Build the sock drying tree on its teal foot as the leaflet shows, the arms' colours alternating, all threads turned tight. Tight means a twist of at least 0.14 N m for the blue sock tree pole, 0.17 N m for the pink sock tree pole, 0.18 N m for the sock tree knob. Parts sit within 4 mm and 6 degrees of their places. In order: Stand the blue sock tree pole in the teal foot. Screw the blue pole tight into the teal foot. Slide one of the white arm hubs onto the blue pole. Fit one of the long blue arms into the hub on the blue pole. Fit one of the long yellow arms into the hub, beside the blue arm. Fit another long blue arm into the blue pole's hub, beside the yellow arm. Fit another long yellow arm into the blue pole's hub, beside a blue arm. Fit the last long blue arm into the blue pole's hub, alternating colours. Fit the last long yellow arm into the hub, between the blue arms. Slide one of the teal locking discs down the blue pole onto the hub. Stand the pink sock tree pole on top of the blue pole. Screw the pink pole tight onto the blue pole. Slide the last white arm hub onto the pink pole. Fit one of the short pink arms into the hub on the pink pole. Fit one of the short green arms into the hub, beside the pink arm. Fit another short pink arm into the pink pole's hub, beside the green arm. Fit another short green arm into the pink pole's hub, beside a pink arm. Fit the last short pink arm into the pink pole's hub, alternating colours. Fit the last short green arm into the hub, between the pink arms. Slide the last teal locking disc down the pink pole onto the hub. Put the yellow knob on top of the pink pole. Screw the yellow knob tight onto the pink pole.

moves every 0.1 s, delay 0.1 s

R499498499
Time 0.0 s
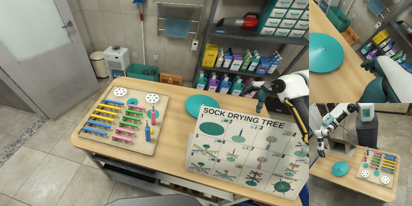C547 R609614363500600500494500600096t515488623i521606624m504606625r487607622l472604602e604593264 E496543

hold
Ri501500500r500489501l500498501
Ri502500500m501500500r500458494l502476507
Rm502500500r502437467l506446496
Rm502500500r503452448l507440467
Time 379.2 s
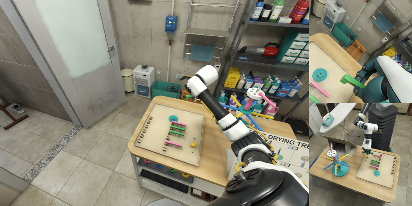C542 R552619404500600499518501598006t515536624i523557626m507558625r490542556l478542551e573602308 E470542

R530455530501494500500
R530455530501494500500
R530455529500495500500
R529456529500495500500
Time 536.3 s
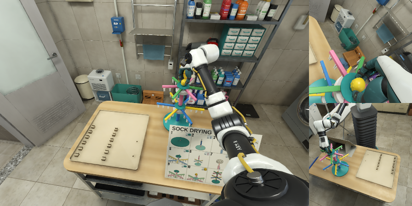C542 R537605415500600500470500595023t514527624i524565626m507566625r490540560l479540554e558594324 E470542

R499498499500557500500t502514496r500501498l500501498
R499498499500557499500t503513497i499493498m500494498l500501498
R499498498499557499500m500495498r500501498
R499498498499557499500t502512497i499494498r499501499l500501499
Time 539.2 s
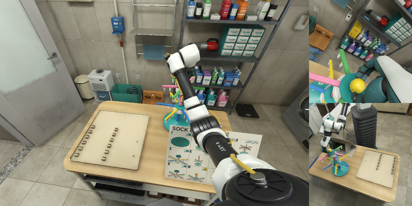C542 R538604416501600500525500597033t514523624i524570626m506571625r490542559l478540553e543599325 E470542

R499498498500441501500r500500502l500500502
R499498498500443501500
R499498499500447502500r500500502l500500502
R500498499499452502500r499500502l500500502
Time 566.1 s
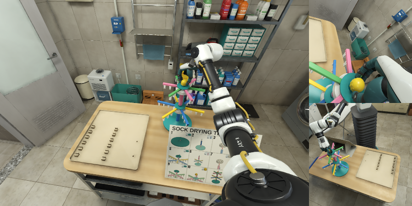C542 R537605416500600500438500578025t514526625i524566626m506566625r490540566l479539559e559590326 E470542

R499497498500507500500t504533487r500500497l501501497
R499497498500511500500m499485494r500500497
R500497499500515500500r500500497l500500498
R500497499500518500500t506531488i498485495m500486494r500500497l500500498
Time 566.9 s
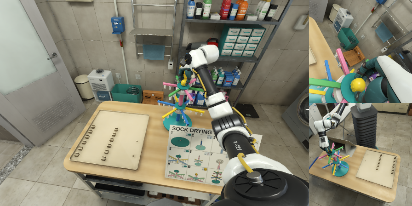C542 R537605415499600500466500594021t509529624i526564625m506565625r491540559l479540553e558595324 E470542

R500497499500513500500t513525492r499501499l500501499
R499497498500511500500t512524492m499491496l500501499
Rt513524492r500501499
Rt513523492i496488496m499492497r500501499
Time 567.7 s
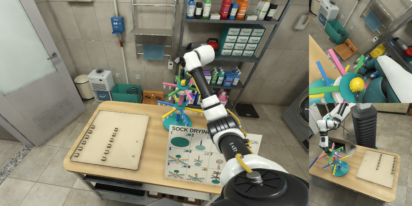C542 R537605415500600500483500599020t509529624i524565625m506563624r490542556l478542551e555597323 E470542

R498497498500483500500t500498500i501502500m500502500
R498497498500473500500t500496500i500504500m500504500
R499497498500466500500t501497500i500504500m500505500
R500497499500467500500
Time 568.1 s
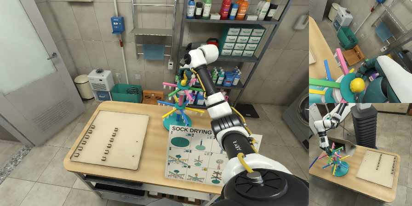C542 R537605415500600500458500591028t509525624i525568625m506567624r490542556l478542551e558594324 E470542

R500498499500478500500t500499500
Rt501499500r500499502l500499501
hold
Rl500500501
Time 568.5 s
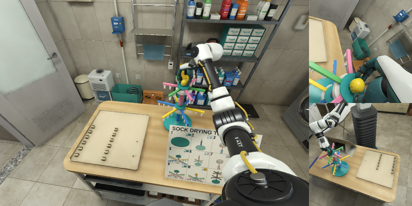C542 R537605416500600500437500577032t510523624i525570625m506569625r490542557l478541552e558590326 E470542

hold
R500498498t505505501i499495500m501497501r500499508l501498508
R500498497
Rt503505500i499494500m500496500
R500498498500501500500t501502500i499499500m500499500
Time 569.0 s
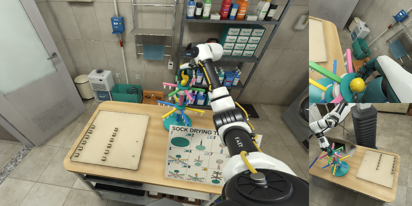C542 R537605415500600500437500578027t514525625i524567626m507567626r490540565l479539559e559590326 E470542

Rt502513497i499494498m500494498r500500499l500500499
R499498498501502500500t503525492i498488496m499489495r500500497l500500497
R499498498501504500500t504533487i498483494m499484493l501500497
R500497498500507500500r500500497l501501497
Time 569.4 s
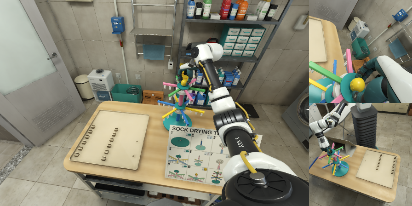C542 R537605415500600500438500578024t514527624i524566625m506566625r490540564l479539558e559590325 E470542

R500497498500511500500r500500497
R499497498500515500500l500500498
R499497498500519500500t505527490i497486496m500486495r500500497l500500498
R500497499500520500500t507529489m500485494l500500498
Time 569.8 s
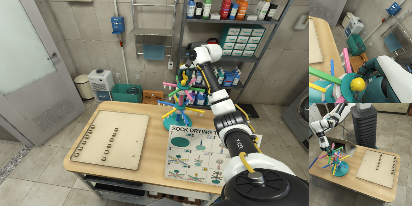C542 R537605415500600500449500586022t512528624i525565625m506566625r490540561l479540555e560592324 E470542

R500497499500518499500t508528490r500501497l500501498
R500497499500516499500t510526491i496488496m499486494l500501498
R500497499500514499500t511525491
R500497498500513500500t512524492i496490496m499487495r500501499l500501499
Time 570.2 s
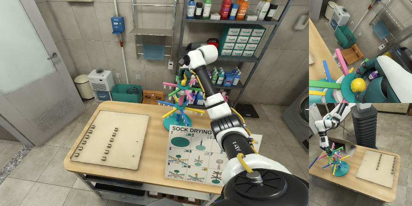C542 R537605415500600500471500596021t508529624i526564625m507566625r490541558l479540552e557595323 E470542

R501497498500510500500t513523493i497490497l500501499
R501497498500506499500t514523493r499501499
R501497499500503499500r499501499
Ri497487496m499491497
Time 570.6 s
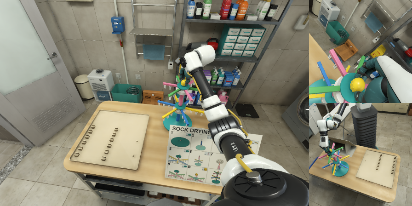C542 R538605415500600500483499599021t511529624i525565625m506564625r490542557l478542551e556597323 E470542

R498497498
Rt508517495i498490497m500495498
R498497498500497500500t503506499i499497499m500498499
R498497498500493500500t500499500i500501500m501501500
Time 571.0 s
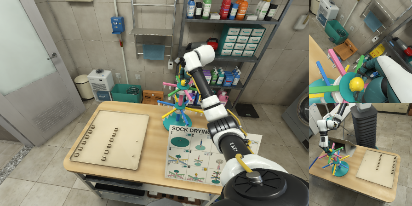C542 R538605415500600500484500599021t512528624i525566626m506563625r490542556l478542551e555597323 E470542

R498497498500482500500t500497500i500503500m500503500
R498498498500473500500t500495500i500505500m500505500
R499498498500466500500t503496500m500506500r500500503l501498502
R500498498500467500500i499502500m500505500r500499504l501497503
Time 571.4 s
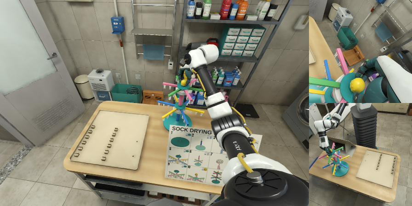C542 R537605415500600500458500591030t511524624i525570626m506568625r490542556l478542551e558594324 E470542

R501497498500478500500t503500500i499500500m500502500r500498507l500498505
Rr500500504
Rr500500503l500500502
Rr500500502l501500502
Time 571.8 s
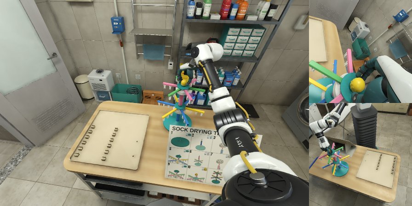C542 R537605415500600500437500577033t515523624i524571626m506571625r490541563l478539557e559590326 E470542

R499498498r500500502
Rr500500502l501500502
hold
R499498499r500499501l500500501
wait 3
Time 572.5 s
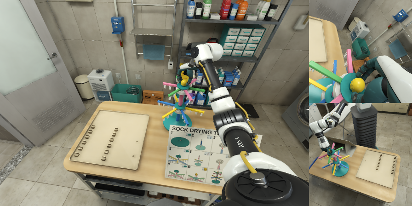C542 R537605415500600500437500578033t515523624i524571626m506571625r490540566l478539559e559590326 E470542

Rt500505500i500494500m500490500
hold
Ri500494500m500495500
R499499498500501500500t500502500i500499500m500499500
R499499498t501514496i499494498m500494497r500500499l501501499
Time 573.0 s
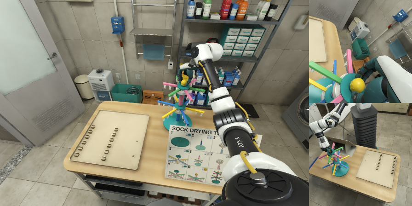C542 R537605415500600500437500578026t515524625i524566626m506565626r490540566l478539559e559590326 E470542

R499499498500502500500t503526492i498488496m499488495r500500497l501501498
R500498498500505500500t503528490i498487495m499486494l501500497
R499498498501509500500t502522493i498490497m500489495r500500497l501500497
R500498499501514500500r500500497
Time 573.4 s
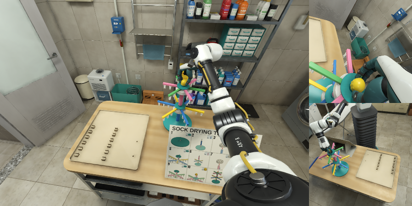C542 R537605415500600500440500580023t515527624i524564625m506565625r490540563l479539557e559591325 E470542

R500498499500517500500t504525492i498489497m500487495r500500497l500500498
R500498499500519500500t506528490i498488496m499485494r500500497l500500498
R500498499500520500500t507530489i498487496m499483493l500500498
R500498499500518500500t509529489i498488496m499484493r500501497l500501498
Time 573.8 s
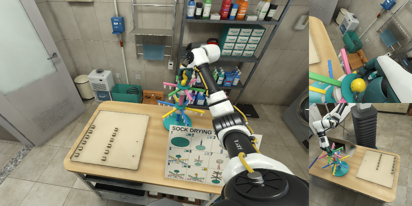C542 R537605416500600500457500590022t511527624i524563625m507566625r490540560l479539554e559593324 E470542

R501497499500515500500t511528490i498490496m498484493
R501497499500513499500t513527491i498491497l500501499
R501497498500513499500t514526491i498492497r500501499l500501499
Rt514525492m499485494
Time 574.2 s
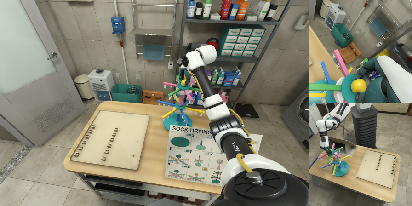C542 R537605416499600501476499597022t508527624i524562625m506566625r490541557l478541552e557596323 E470542

Rt515525492r500501499l500501499
R501497499500502499500t515524492r499501499
Rm500486494r499501499
Rt514524492
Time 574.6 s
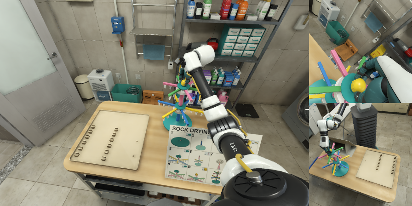C542 R537605415500600501483499598022t510527624i525562625m506566625r490542556l478542551e555597323 E470542

hold
Rt512521494i498492498m499487495r500501500
R500497498500499500500t506510498i499497499m500494498
R500497498500496500500t499500500i500501500m500501500r500499500
R500497498500486500500t499498500i500503500m500503500r500499500
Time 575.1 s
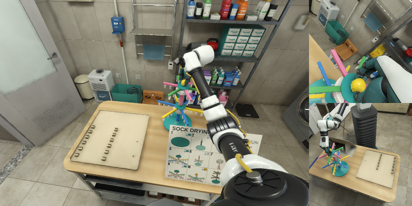C542 R537605415500600501483499598022t511527624i525563625m506566625r490543556l478542551e555597323 E470542

R500498499499476500500t499496500i500504500m500504500
R500498499500468500500t500496500i500504500m500504500
R500498498500465500500m500502500
R499497498500474501500t502499500i499502500r500499502l500499501
